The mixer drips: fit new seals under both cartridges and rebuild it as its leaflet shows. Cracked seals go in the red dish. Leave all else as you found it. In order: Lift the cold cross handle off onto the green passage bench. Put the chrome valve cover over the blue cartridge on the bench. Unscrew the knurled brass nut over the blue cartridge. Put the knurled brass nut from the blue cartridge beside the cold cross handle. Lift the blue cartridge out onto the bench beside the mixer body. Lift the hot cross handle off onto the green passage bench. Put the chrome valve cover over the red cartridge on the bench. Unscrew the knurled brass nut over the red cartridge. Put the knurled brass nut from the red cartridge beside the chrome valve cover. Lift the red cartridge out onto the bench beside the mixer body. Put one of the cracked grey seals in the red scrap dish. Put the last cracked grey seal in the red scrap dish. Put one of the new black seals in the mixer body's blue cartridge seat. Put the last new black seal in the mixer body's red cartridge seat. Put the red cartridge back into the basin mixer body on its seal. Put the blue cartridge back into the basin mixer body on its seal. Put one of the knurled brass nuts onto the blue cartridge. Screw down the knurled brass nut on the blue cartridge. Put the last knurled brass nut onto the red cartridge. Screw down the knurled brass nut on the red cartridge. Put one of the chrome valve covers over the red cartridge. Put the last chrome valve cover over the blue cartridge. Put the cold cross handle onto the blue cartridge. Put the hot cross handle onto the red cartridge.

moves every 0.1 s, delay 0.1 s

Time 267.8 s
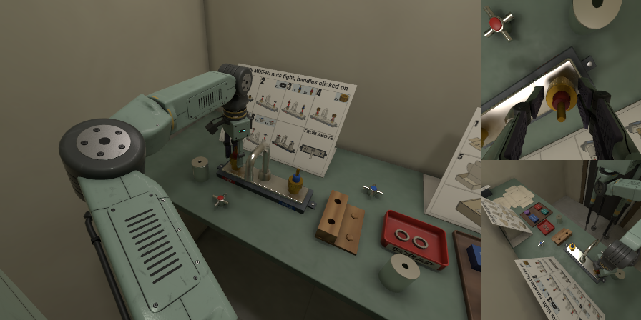C539 R498612389500600500456500590048e456550309 E531540

R500500500500500500477
hold
hold
hold
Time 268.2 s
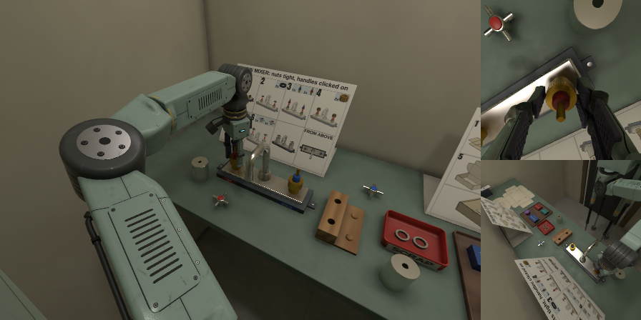C539 R498612389500600500456500590041e456550309 E531540

hold
hold
hold
hold
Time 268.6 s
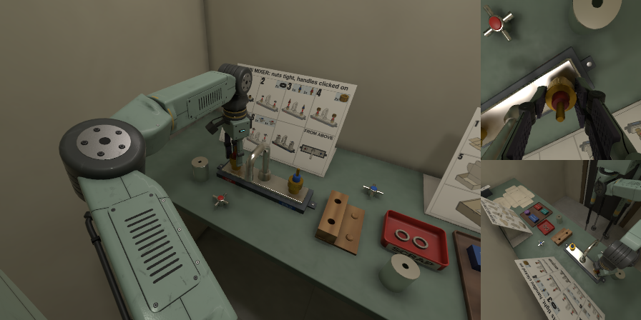C539 R498612389500600500456500590039e456550309 E531540

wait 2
R500500499500523500500
R500500499500546500500
R500500499500556500500
R500500499500558500500
